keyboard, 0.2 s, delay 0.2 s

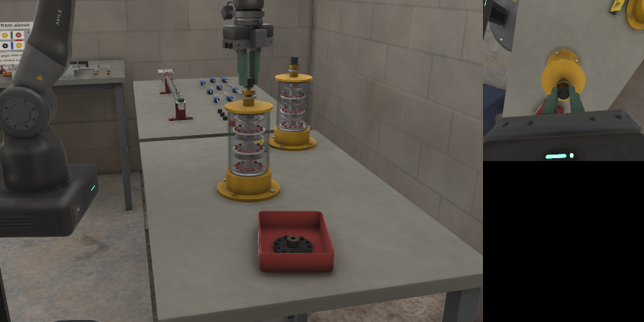R 15 205 1118, 0 100 0, 78 0 62, 20. Base. Camera 475, 0 34 94, 100 0 0

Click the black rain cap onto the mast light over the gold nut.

> a1 f5 x10
